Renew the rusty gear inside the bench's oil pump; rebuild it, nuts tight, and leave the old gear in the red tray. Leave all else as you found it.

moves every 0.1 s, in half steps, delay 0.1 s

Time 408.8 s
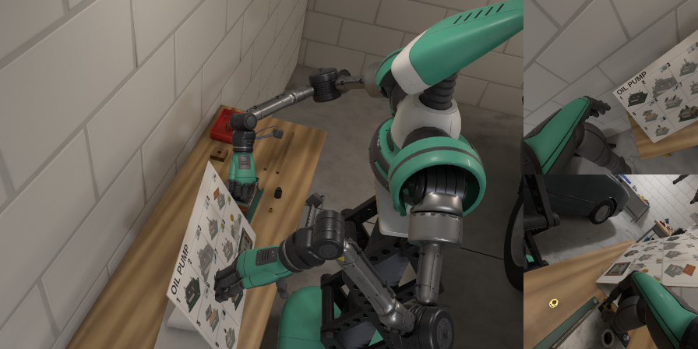C542 R517762516500600501508501400002t515534624i516559625m507544573r490540565l479539559e573708594 L518698389500600500600500492096t515512623i521394624m504394625r487393622l472396602e600708379

R502500499498604501500t502510497i501493498m500500497r500501497l500501498e551516534
R502502499498606501500t502511497i501492498m500500497l500501498e548536512
R499502498500608500500t502511496i501490497m500500497r500501498l501501498
R498500497500596500500t501507498i500494498m500500499r500500499l500500499
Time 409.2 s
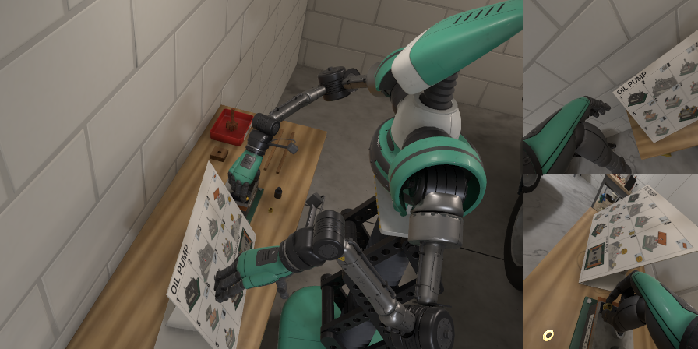C542 R517762516500600501444501417001t514535624i516559625m506544569r490541562l478540556e583712600 L518697389500600500600500492096t515512623i521394624m504394625r487393622l472396602e600708379

R499500498500558500500t500501500i500499500m500500501r500500501l500499501
R499500498501522502500t500499500i500501500m500500502
Rt501499500i500502500r500500501
Rt501499500i500503500
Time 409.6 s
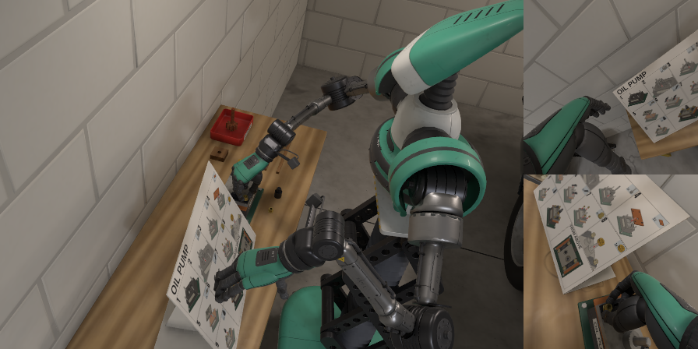C542 R517762515500600500413500450003t513533625i516559625m506544569r490541562l478540556e586717598 L518698389500600500600500492096t515512623i521394624m504394625r487393622l472396602e600708379

Rt501498500i500503500
hold
Ri500501500
Rt501499500m500500501r500499501l500500501
R501500502500484500500i499501500m500500502r500500502l500500502
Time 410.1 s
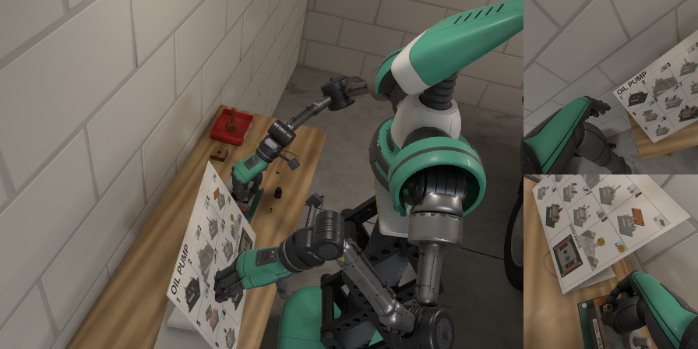C542 R517762515500600501413500450007t514531625i516562625m506544570r490541562l478540556e585717597 L518698389500600500600500492096t515512623i521394624m504394625r487393622l472396602e600708379

R501500502499446498500m500500502r500500502
R502500503499410498500i499502500m500500502r500500502l501500502
R499498503500396500500m500500502r500500502e464454511
R499498503498394501500
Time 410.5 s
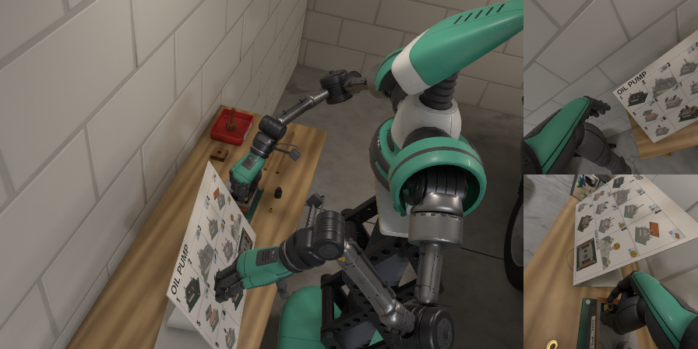C542 R517762515501600501442501418008t515530625i515563625m506544572r490541564l478539559e583713600 L518698389500600500600500492096t515512623i521394624m504394625r487393622l472396602e600708379

R498498501499392498500m500500502r500500501
R500498500497394499500t500504500i500499500l500500501
R501498497497430499500t500506500i500496501
hold
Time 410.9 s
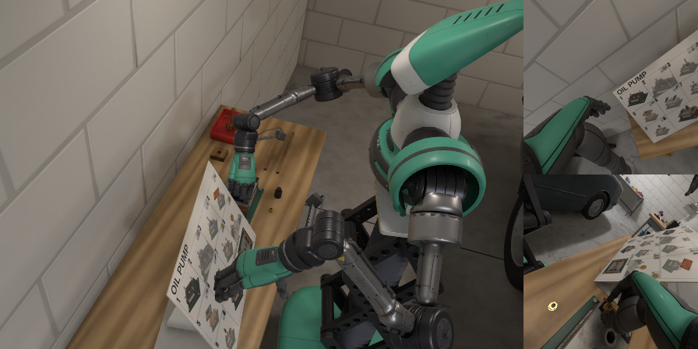C542 R517762516500600501511501401007t515532625i515564625m507544574r490541566l479539559e574708595 L518698389500600500600500492096t515512623i521394624m504394625r487393622l472396602e600708379

Rt500501500i501495500
R503500501500508500500t500505498i500497498l500500499
R500500500502542499500t500503499i501496499l501500500
R500502500502582499500t500504499
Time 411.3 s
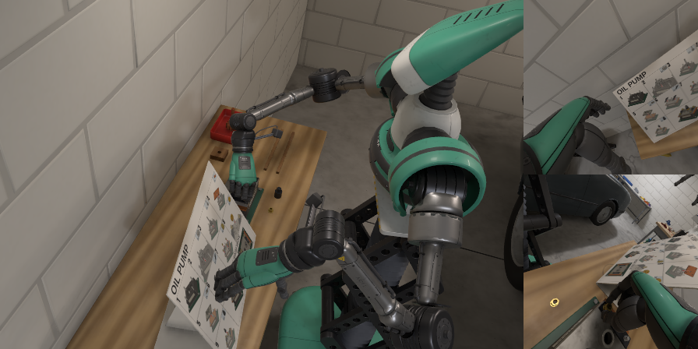C542 R517762516500600501511501401003t515533625i516560625m506544574r490541566l478539559e572708593 L518698389500600500600500492096t515512623i521394624m504394625r487393622l472396602e600708379

R500500500500604500500t501509498i501492498m500500498r500500499l500500499e552512540
R502500499498608501500m500500497r500500498l500500498e560542518
R500500500498610501500t502510497i501490497m500500497r500500497l500500497e554558496
R499502498501606502500t502508498i501492498
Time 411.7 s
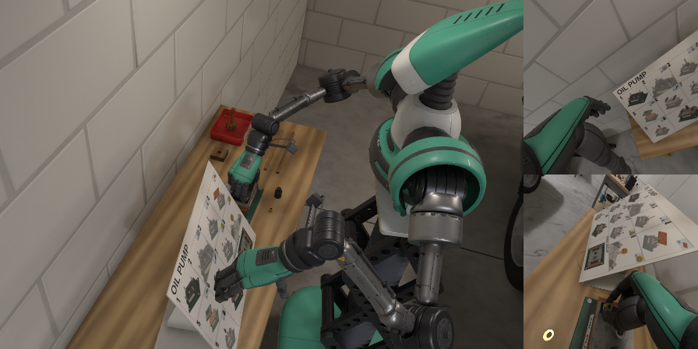C542 R517762516501600500444501417002t514534625i516559625m507544572r490541564l479539558e582712600 L518698389500600500600500492096t515512623i521394624m504394625r487393622l472396602e600708379

R497500499501574502500t501503499i501497499m500500501r500500501l500500501
R498500501501534502500t500499500i500501500
Rt500499500i500502500
R500500500500496500500t500499500i499503500
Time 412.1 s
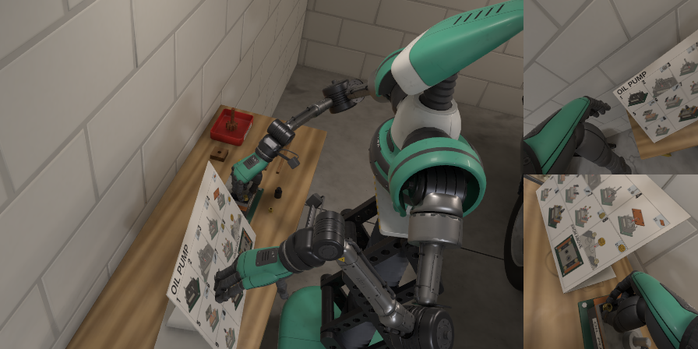C542 R517762515500600500414500448004t514533625i516560626m507544573r490541565l478539558e587719597 L518698389500600500600500492096t515512623i521394624m504394625r487393622l472396602e600708379

R500502500500460500500t500498500i499503500
R501502502502418499500t501497500i500503500
R499498503500394500500i500502500
R499498503498390501500
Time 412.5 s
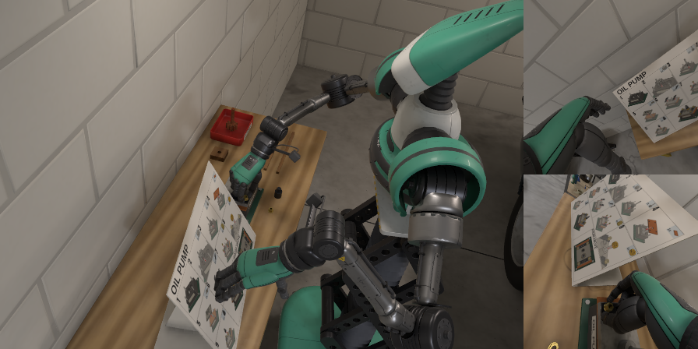C542 R517763516501600502438502421008t514530625i515563626m507544573r490541565l478539559e585716599 L518698389500600500600500492096t515512623i521394624m504394625r487393622l472396602e600708379

R498496501497388499500
R500498500497392499500t501504500i500497500m500499501r500500501l501500501
R501496497497428499500t500507500i500495500
R501498497500470500500i500495500
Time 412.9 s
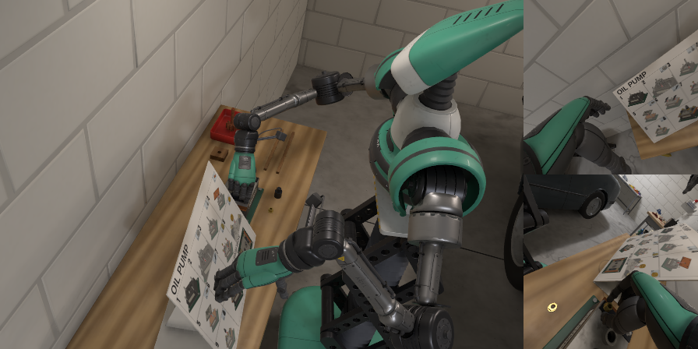C542 R517763516500600500508500400007t515531625i515563626m507544574r490541565l479539559e576711594 L518698389500600500600500492096t515512623i521394624m504394625r487393622l472396602e600708379

Rt501506498i501495498
R501500502500506500500t502513495i502488495m500500497r500500497l500500498
R500500500500540500500t502517493i503485494
R500500500500580500500t502519493i503484494m500500497r500500497l500500497
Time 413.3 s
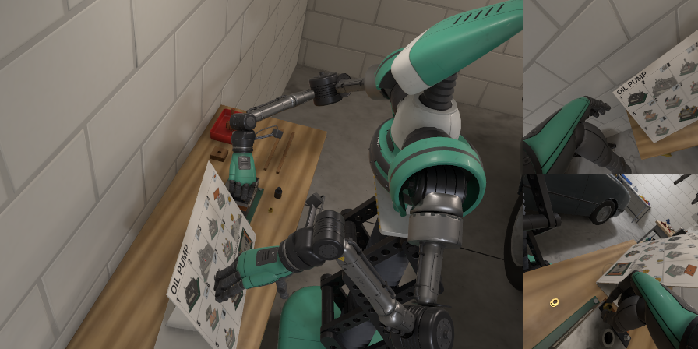C542 R517762516500600501510501401002t515534624i516559625m507543573r490541564l479539559e574711592 L518698389500600500600500492096t515512623i521394624m504394625r487393622l472396602e600708379

R500500500500602500500t502519493m500500497r500500497l501500497
R502500499500606500500i502484494m500500497r500500497
R502502499500608500500m500500497r500500497l501501498
R499502498500610500500t503516495i502486495l500500498
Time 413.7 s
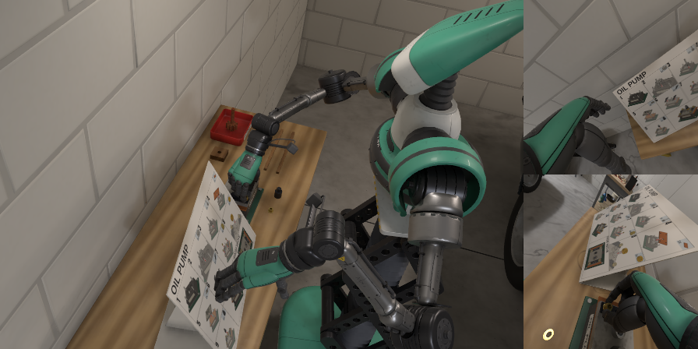C542 R517762516501600501444501417001t514535624i516558625m507544569r490540561l479539555e582712599 L518698389500600500600500492096t515512623i521394624m504394625r487393622l472396602e600708379

R497500499498580501500t501507498i501494498m499500500r500501500l500500499
R497500499500538500500t500499500i501500500m500500502r500500501l500499501
Ri500502500r500500502
R498500501502498499500t500499500i500502500
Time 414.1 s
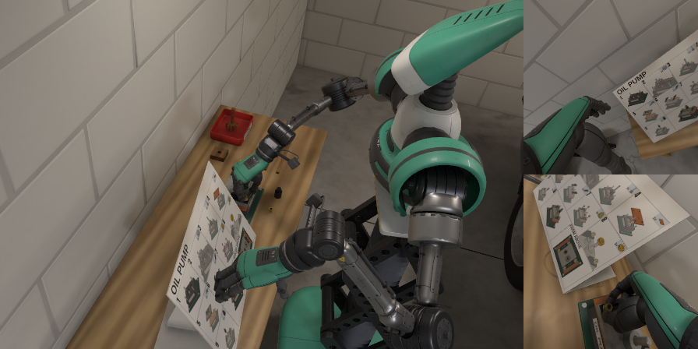C542 R517762515500600500413500450003t513533624i517559625m506544569r491541561l479539555e586718598 L518698389500600500600500492096t515512623i521394624m504394625r487393622l472396602e600708379

R501500502500464500500i500502500
R503502501500422500500
R501500502500396500500t501500499i500501500
R499498503500390500500
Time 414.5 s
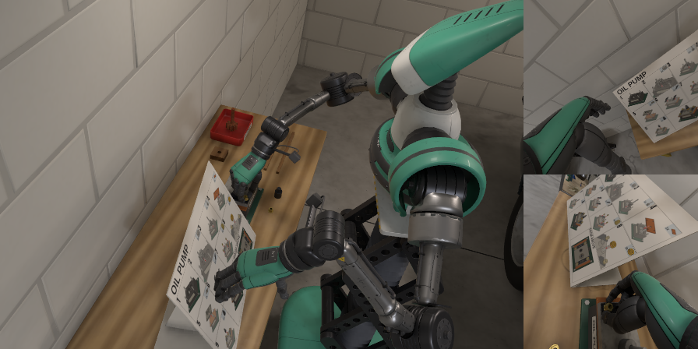C542 R517763515501600501435501424005t514532624i517561625m507544570r491540562l479539555e585715600 L518698389500600500600500492096t515512623i521394624m504394625r487393622l472396602e600708379

R499498503497388499500
R500498500497390499500t501500501i498503500m499500505r500500505l500500504
R502498499497422499500t501502501
hold
